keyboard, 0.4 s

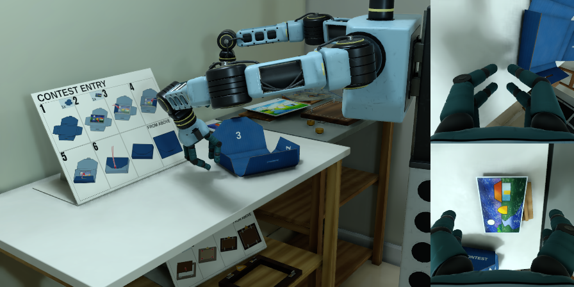R 39 498 1974, 1 100 -1, 75 0 66, 112, tips 18 -80 123, 19 80 123, -19 79 123, -19 -80 122. L -26 555 1542, 42 88 21, 79 -47 40, 15, tips 19 16 131, 19 -16 131, -19 -16 131, -19 16 131. Base. Camera 1394, 0 31 95, 100 1 0

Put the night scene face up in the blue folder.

R> f32
